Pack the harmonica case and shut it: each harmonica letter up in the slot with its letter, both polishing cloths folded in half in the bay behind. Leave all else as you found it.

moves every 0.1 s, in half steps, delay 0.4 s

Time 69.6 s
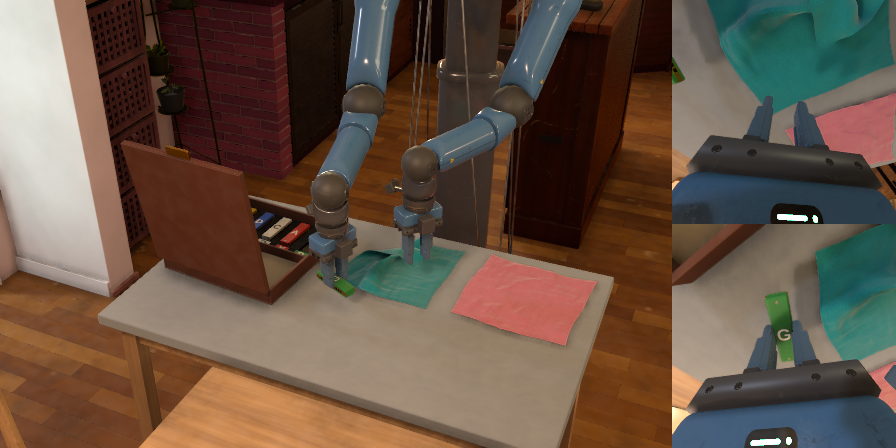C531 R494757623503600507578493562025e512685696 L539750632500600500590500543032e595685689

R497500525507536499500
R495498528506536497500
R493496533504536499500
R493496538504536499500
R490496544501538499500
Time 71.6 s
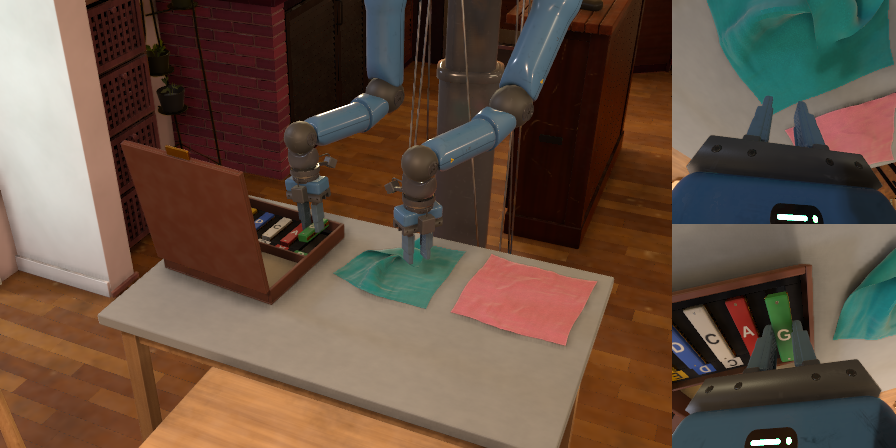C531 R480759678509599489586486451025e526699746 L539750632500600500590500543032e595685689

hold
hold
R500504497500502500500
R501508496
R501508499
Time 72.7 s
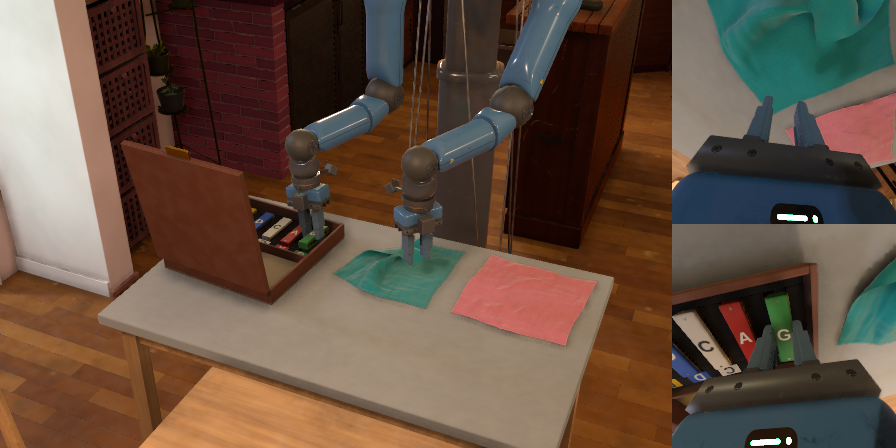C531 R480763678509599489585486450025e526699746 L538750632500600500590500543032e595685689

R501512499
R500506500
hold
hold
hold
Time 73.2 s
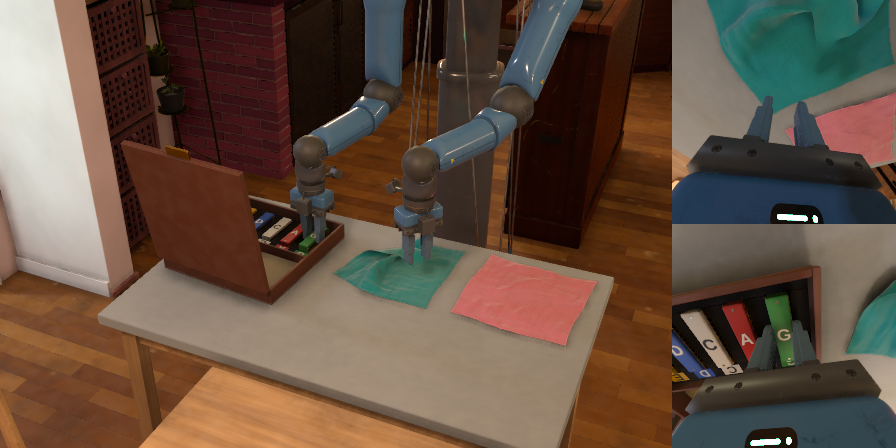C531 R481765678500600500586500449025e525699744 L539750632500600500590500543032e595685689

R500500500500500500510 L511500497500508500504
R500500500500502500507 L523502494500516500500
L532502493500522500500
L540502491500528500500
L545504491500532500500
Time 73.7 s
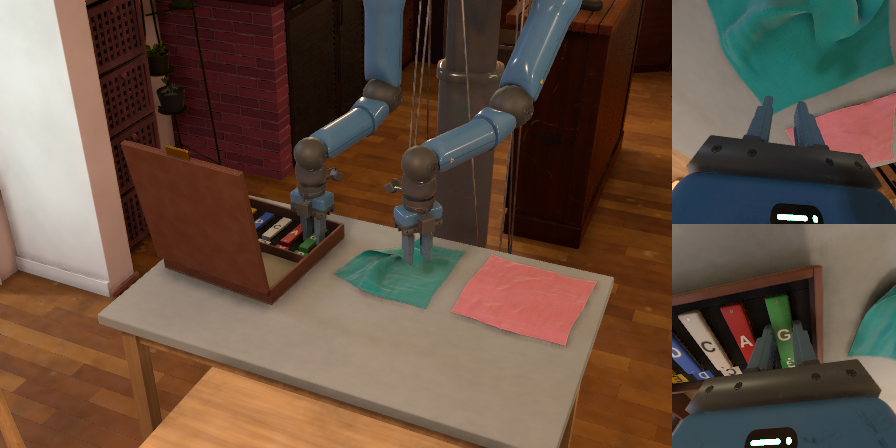C531 R480766678500600500586500449025e525699744 L539750632500600500590500543032e595685689

R500496500 L545504488500534500500
R500484500 L547504487500536500500
R503466500500498500504 L545502488500536500500
R510440496500494500500 L544504490500536500500
R521424490500490500500 L542504491500536500500
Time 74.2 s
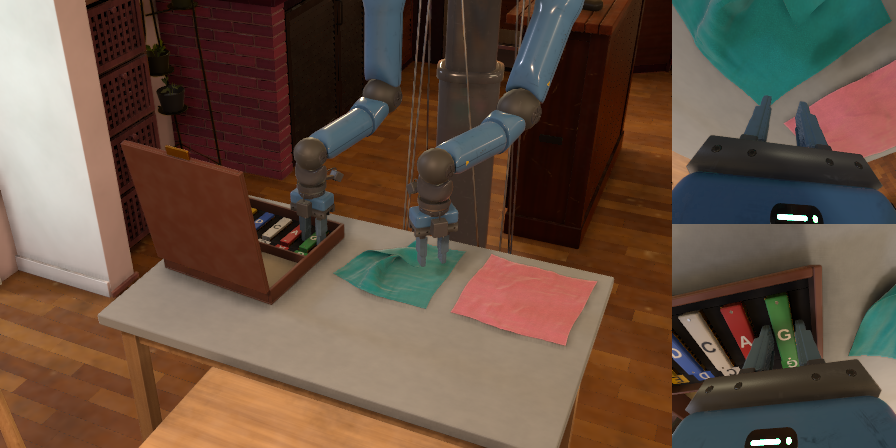C531 R480766678500600500586500448032e525699744 L548751630500600500598500521036e601688690

R545446480500480500500 L541502493500536497500
R569480470500468500500 L541502490500536497500
R578498464501464499500 L538502490500536500500
R576504466501464499500 L538504490500536500500
R575506467500464500500 L538504490500536500500
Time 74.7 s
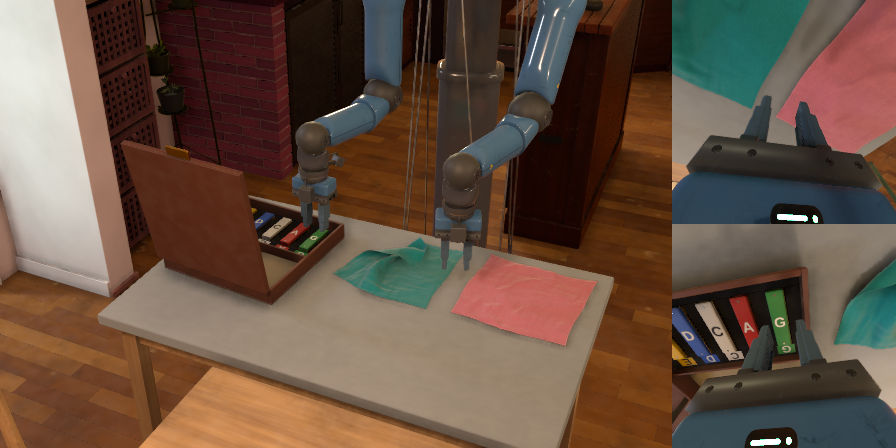C531 R483754677500600500588500452036e525699745 L560752627499600500599501486036e607691692

R575506467499464499500 L538502490500538500500
R573504466499464499500 L537502491500538500500
R572504467500464500500 L535502493500536500500
R571504468500464500500 L537502491500536500500
R571504468499464499500 L537502491500536500500
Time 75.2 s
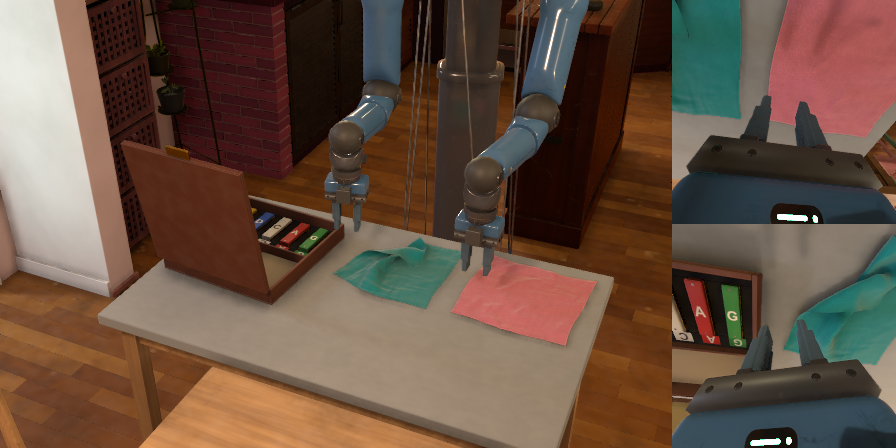C531 R503752668500600501599501483036e524699745 L571753624500600500588500452036e612692693

R569504467500464497500 L537502491500536500500
R568506468501464499500 L537502491499536499500
R571504468499464499500 L537504491499536499500
R571504468499464499500 L538504490500536500500
R571504468500464500500 L538502490500536500500
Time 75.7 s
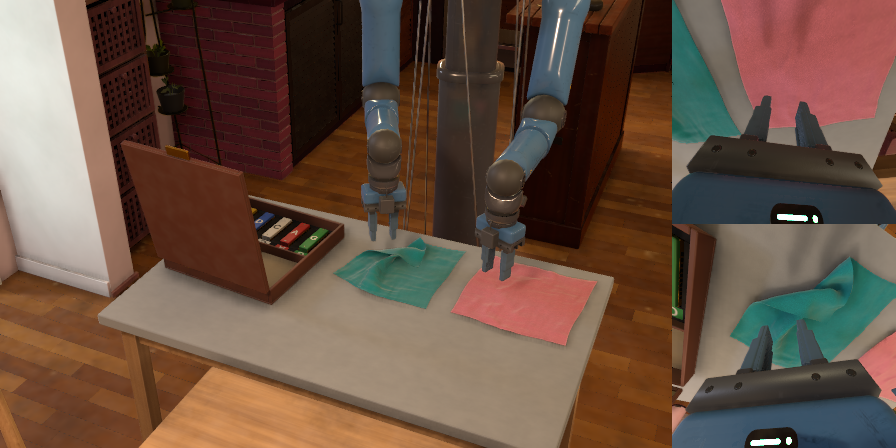C531 R523753659499600500598501518036e523699739 L582753621500600500565500424036e616693694

R571504468500464500500 L538502490500536500500
R571504468499464499500 L538502490500536500500
R572504467499464499500 L540502491500536500500
R575504467501464499500 L541502490500536500500
R575504467501466499500 L541502490499536499500
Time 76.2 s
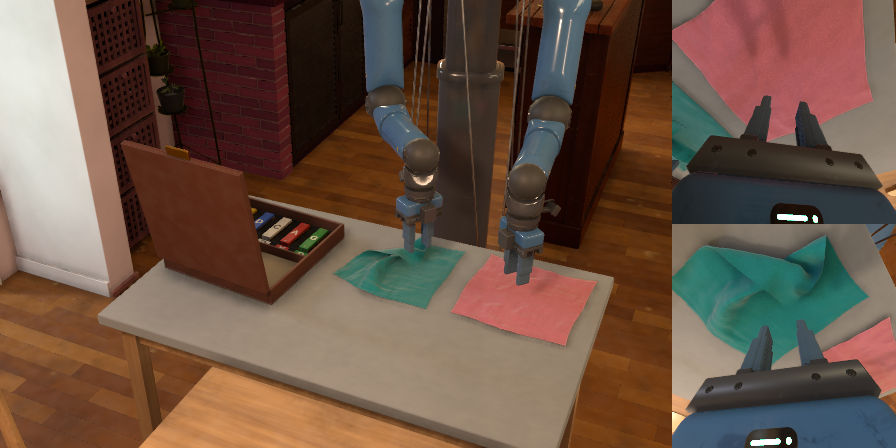C531 R543755650499600500586501551036e527698728 L592754618500600500535500406036e619694694

R572504467499466499500 L541504490499538499500
R569502470499468499500 L544504490501538499500
R554502477500476500500 L547502490501536499500
R535502484500484500500 L547502490500534500500
R517500491 L544504490500534500500
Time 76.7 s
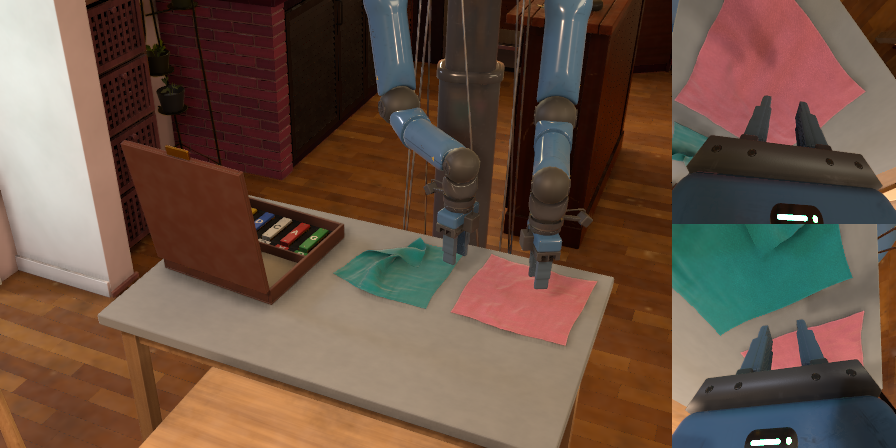C531 R563756640500600500563500578036e534694715 L603755615500600500501500400036e622694693

L541502490500530500500
L534502491500524500500
L525502494499518499500
L514500497499510499500
hold
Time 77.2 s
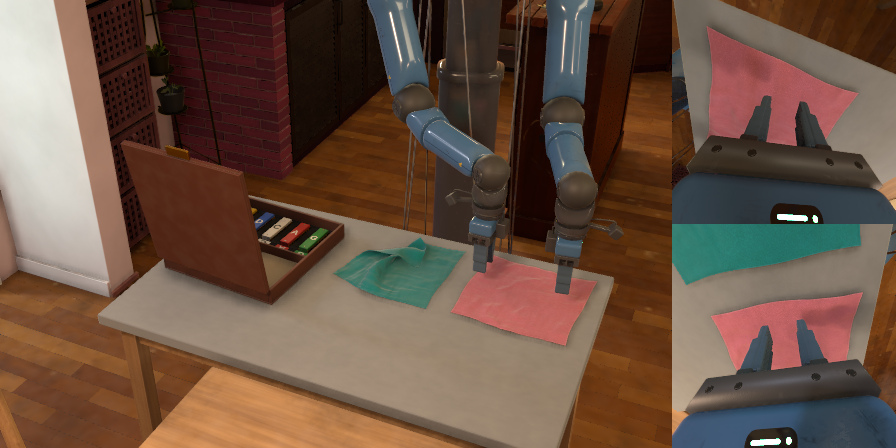C531 R576757635499600500546500589036e541690706 L616756612500600500466500406036e626694692

hold
hold
hold
hold
hold
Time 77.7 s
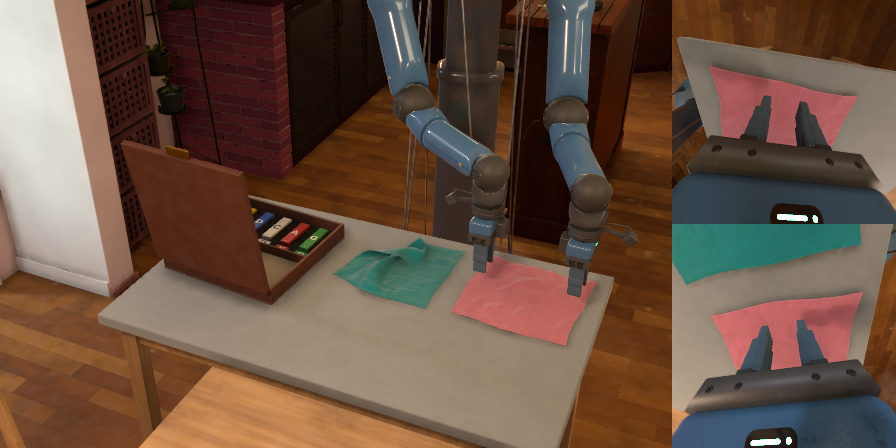C531 R576757635500600500547500588036e541690706 L622757611500600500453500412036e627693691

L499500499
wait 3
R499510501 L499510499
R497524503500502500500 L497522497500502500500
R497538503500504500500 L493536496500504500500
R496546501500504500500 L491546494500506500500
R496540501500504500500 L493542496
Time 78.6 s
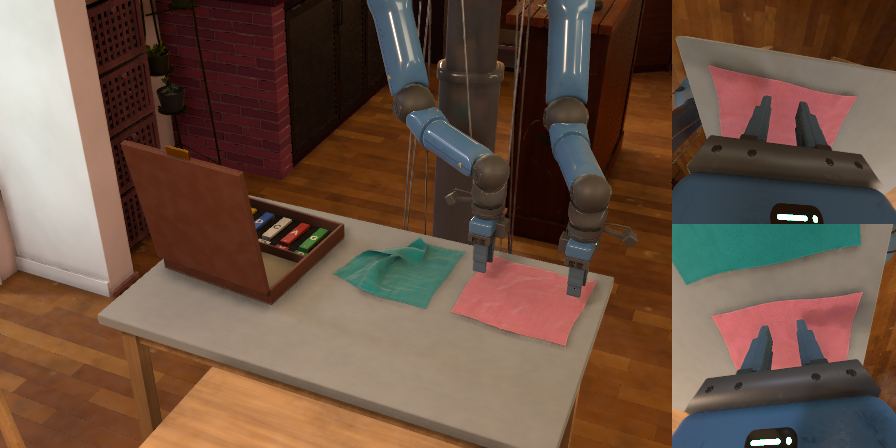C531 R576757635500600500547500588036e541690706 L622757611500600500453500411036e627693690

R497530503 L497530497
R499522501 L499522499
R500518500 L500516500
L500508500
hold
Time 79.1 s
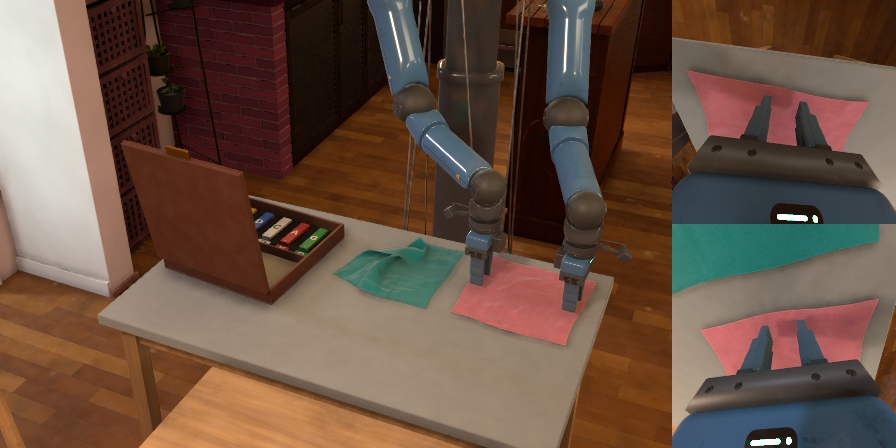C531 R575767635500600500549500587036e541689705 L620767609500600500451500413036e627692687

R499504501
hold
hold
R500504503500500500490 L501504501500502500490
R500504503500502500490 L501504501500502500490
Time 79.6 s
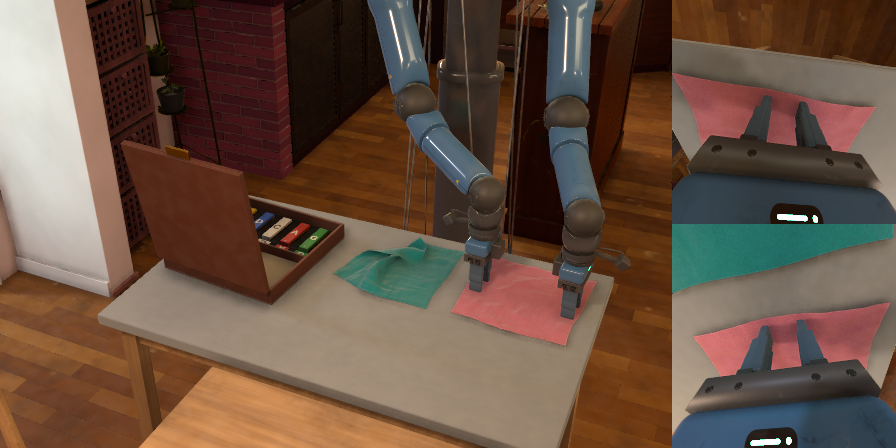C531 R575770635500600500550500587036e542689704 L620770609500600500451500413036e626691686

R499504501500502500490 L500504500501500501490
L500504500501500501490
R500504500500500500490 L501504501500502500490
R500504500500500500490 L501504501500502500490
R500504500500500500492 L501504501500500500492
R500504500500500500492 L500504500500498500493
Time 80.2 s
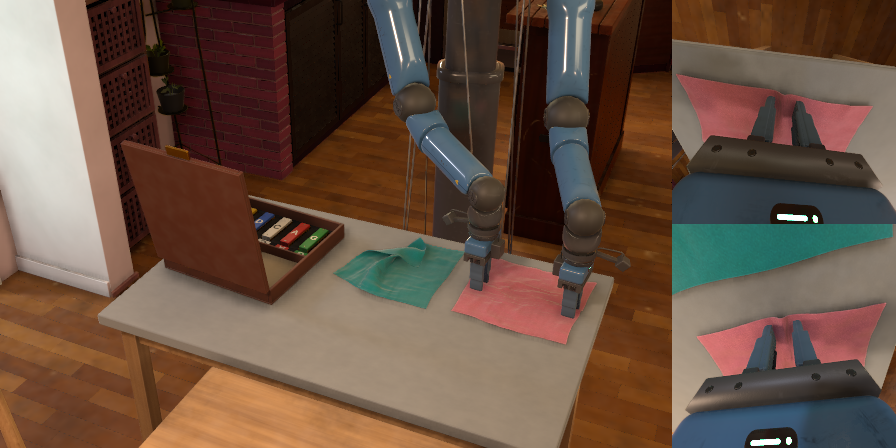C531 R575770635500600500550500586026e542689704 L620770609500600500450500413026e626691686

R499504501500498500495 L500502500
R499502501 L500502500501500501495
hold
hold
R500490500499500501500 L500490500
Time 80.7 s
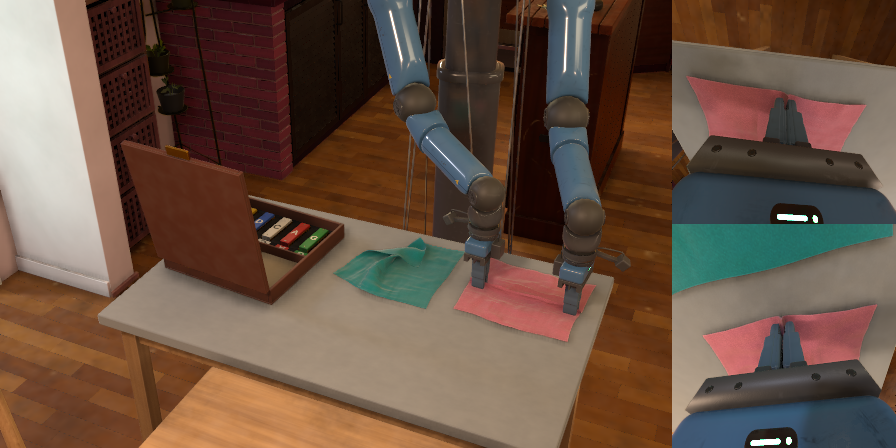C531 R575770635500600500550500586003e542689704 L620770609500600499450499413004e626692687

R499474499 L500474500497500500500
R499450499494500503500 L499450499494500503500
R497428500493500504500 L499428499493500504500
R499418501493500504500 L499418501493498504500
R499416499492500506500 L500416500492498506500
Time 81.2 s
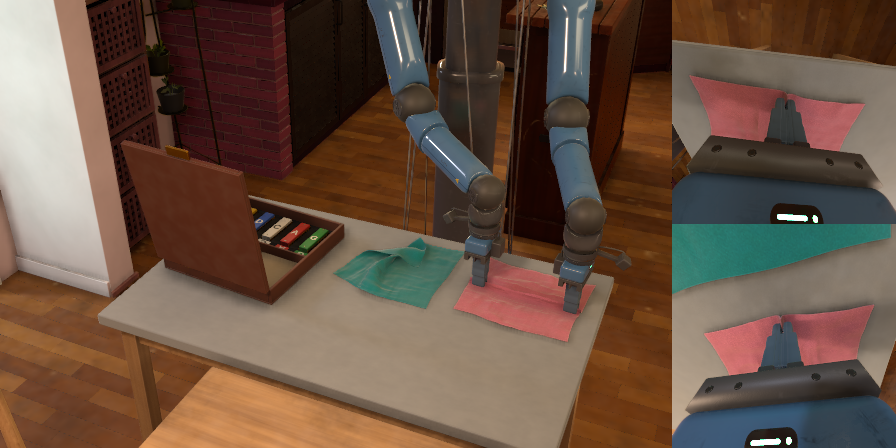C531 R575769635500600499550501587002e542689705 L620769609499600500450499414002e627692687

R499418499492500506500 L500418497492500506500
R500418497492500506500 L499418496493500504500
R499418496493500507500 L500420497493500504500
R499424499494500506500 L500424497493500504500
R499444499494500503500 L499442499494500503500
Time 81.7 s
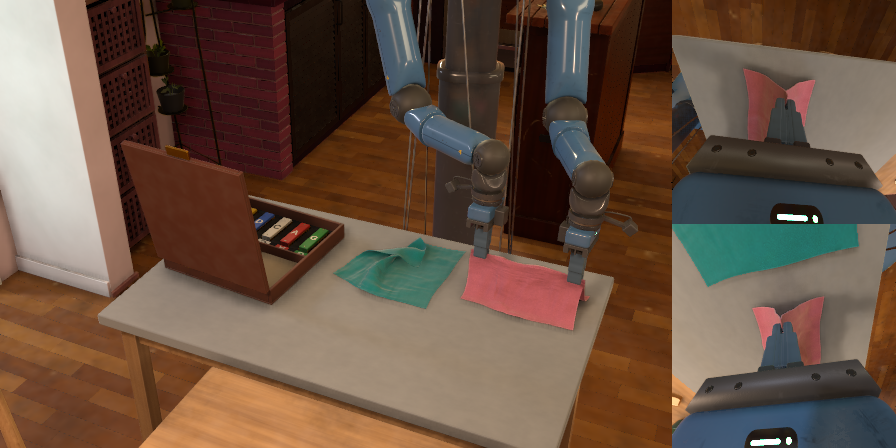C531 R574748635496600491550509586002e540692710 L620748609495600492451490414002e628694693

R499466499 L499464499496500501500
R500484500499500501500 L500484500
L500496500
R500500500
hold
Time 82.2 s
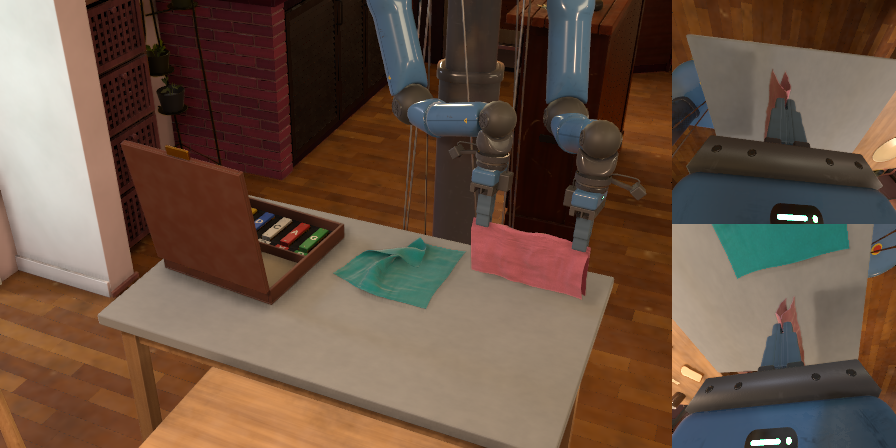C531 R574729634492599485549517585002e541692711 L619729608492599485451483415002e628694693

hold
B500500499
B501499493
B502498481
B503498468
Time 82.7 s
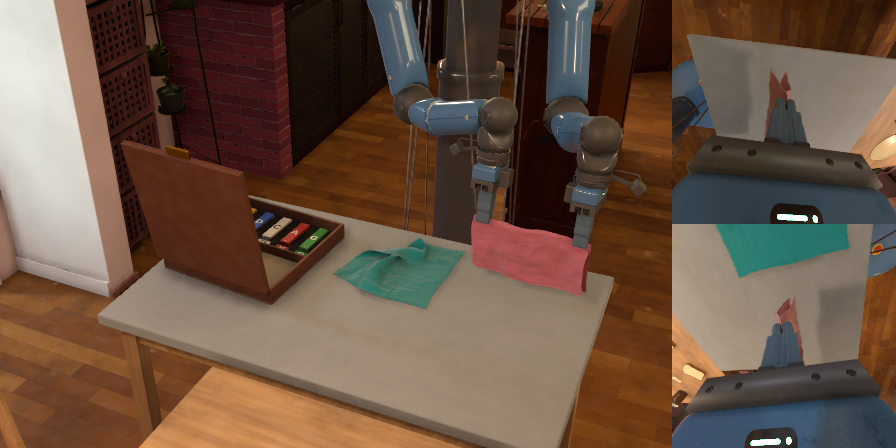C531 R574728634492599485549517585002e542692710 L619728608492599485451483415002e628694693

B503497456
B504496446
B505495438
B505494432
B505494428
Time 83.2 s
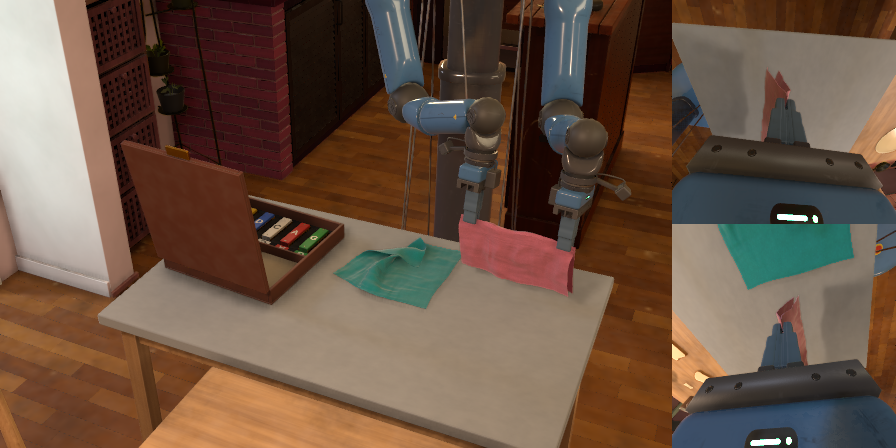C531 R565728634490598486555517582002e538692712 L608728605490598486445483418002e624694690

B505494427
B505494429
B505495434
B505496440
B504496448
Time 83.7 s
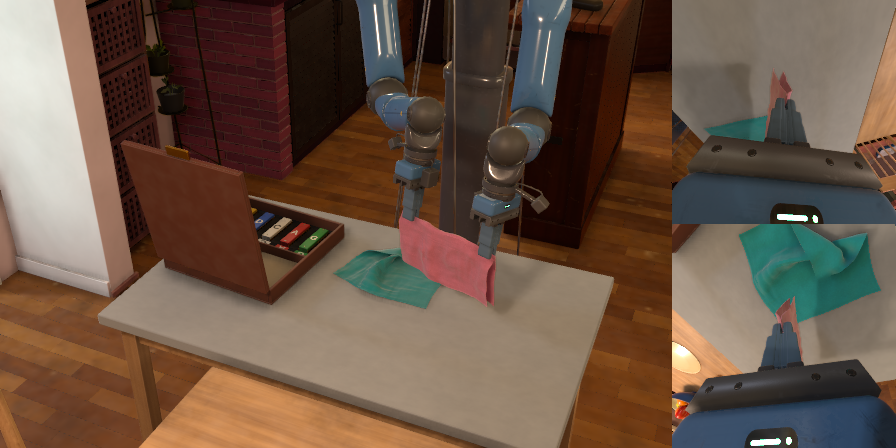C531 R531728640487599489574517565002e526692721 L565728601487599489426483435002e604694679

B503496459
B502498471
B501499484
hold
hold
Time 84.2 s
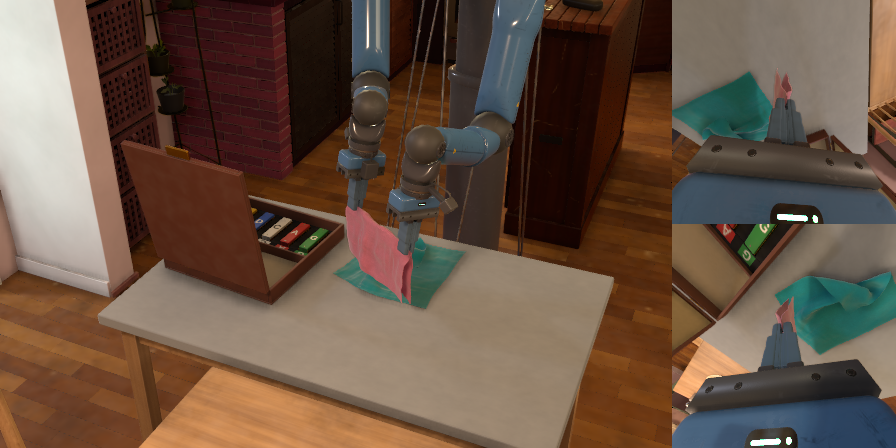C531 R503728653485599492587517546002e517692734 L527728606485599492413483454002e582694674

hold
hold
hold
hold
R482500502499498501500 L486500506499498501500
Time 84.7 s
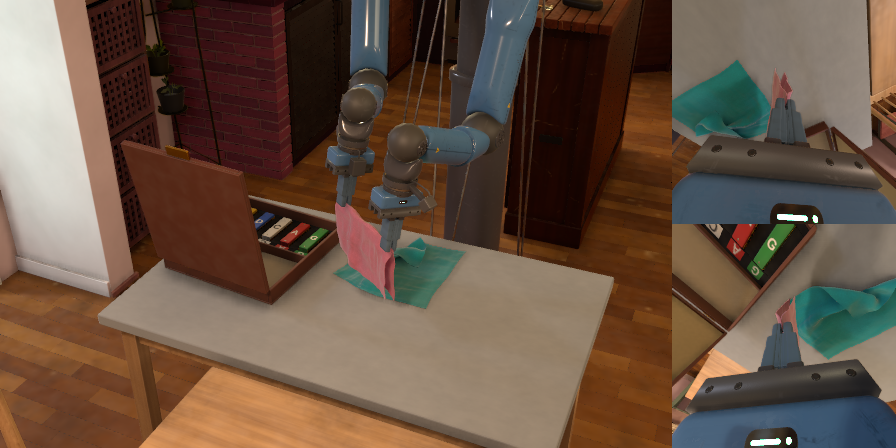C531 R499728656484598492589517542002e515692737 L521728609484598492411483458002e577694673

R462500502499494501500 L470500510499494501500
R434500502497488503500 L451500516497488503500
R407500501496482504500 L429500520496484504500
R394502502494482506500 L420502525494482506500
R391502502494482506500 L417502527494480506500
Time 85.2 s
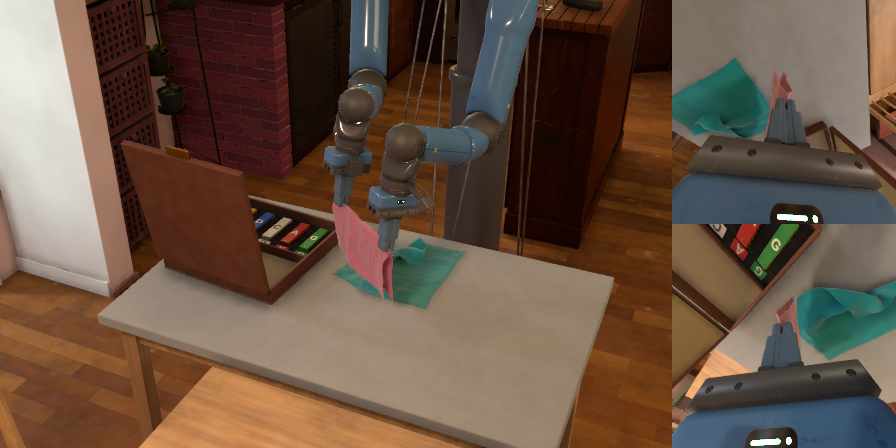C531 R496728656484598492588518544002e515692737 L519728609484598492412482456002e576694674

R391502502496480507500 L417500527494480506500
R393500501496480507500 L418500526496480507500
R393498501494480506500 L420502525496480507500
R394500502494480506500 L421502526494480506500
R394502502494480509500 L420500525494480506500
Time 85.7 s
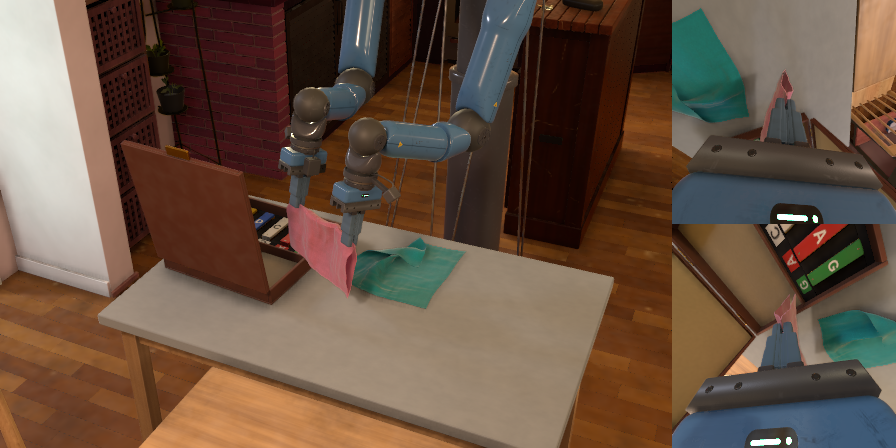C531 R469729656482597485579523557002e507691738 L499728616482597485421477443002e569693674

R393502501494480509500 L418500526496480507500
R393500501494480506500 L418500526496480507500
R394500502494480506500 L420500525494480506500
R397500502494480506500 L422500525494482506500
R402500502494482506500 L428500524494482506500
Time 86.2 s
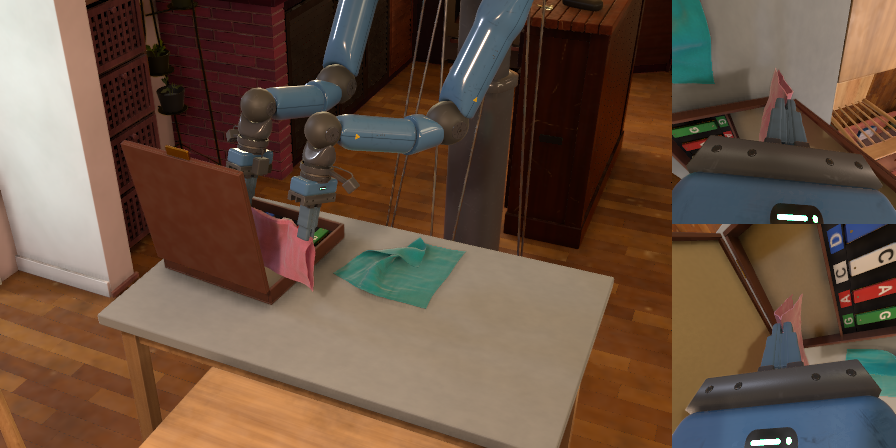C531 R439729656480595477565530570002e495688736 L476729623481595477435470430002e557688675

R426498500497488506500 L445500519496486504500
R455498500499492504500 L465498513499492504500
R480498500 L486498506500496503500
L499498501
R503498500
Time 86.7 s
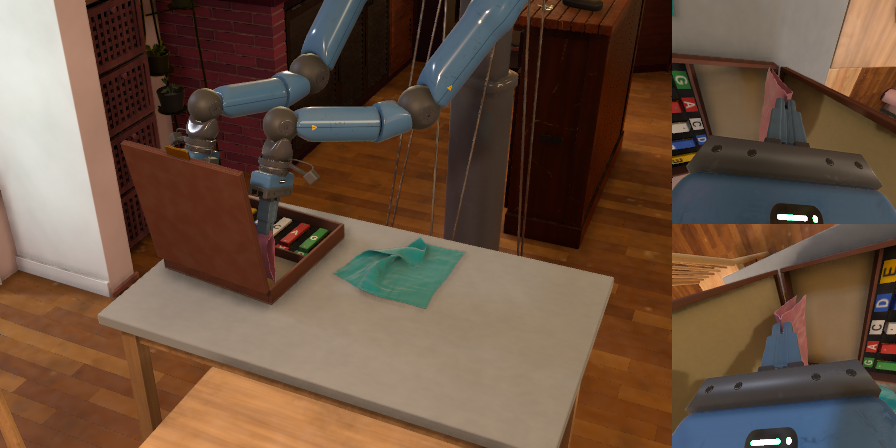C531 R411730657481593469550537579002e479680733 L454730630481593469450463421002e542679676

hold
R500500500500498500500 L500500500
hold
hold
hold
